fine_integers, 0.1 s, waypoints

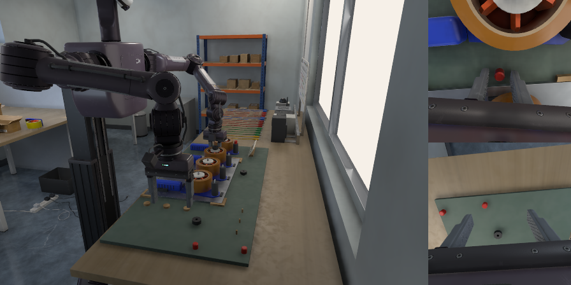R 441 -423 179, 0 0 -100, -100 0 0, 84. L 383 298 30, 0 0 -100, 99 -17 0, 33. Base. Camera 698 -1017 551, -22 92 -32, 97 23 -1
44079,-42292,17881,22207,-22200,10,8441,38254,29836,3034,-24021,-20244,27,3302,0,0,0

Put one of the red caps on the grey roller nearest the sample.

44073,-42327,17847,22196,-22189,48,8441,38214,29894,2683,-24036,-20261,1,3302,-1,-77,-4
